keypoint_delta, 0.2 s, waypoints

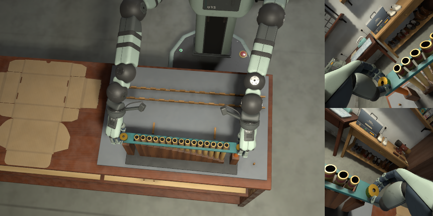R -218 1411 393, 15 99 -7, -43 1 -90, 17, tips 9 24 104, 19 55 105, 5 52 104, -8 36 47. L 206 1410 349, -5 100 -1, -3 1 100, 18, tips 19 -25 104, 21 -56 105, 5 -55 105, -8 -36 46. Base. Camera 1664, -5 94 33, 100 5 0

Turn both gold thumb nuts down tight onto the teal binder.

R497502506509496468516496500t516522491i499487495m500495497r500500500 L502500500499500485498500516t488477490i498510497m500512495r500500500 B500500500
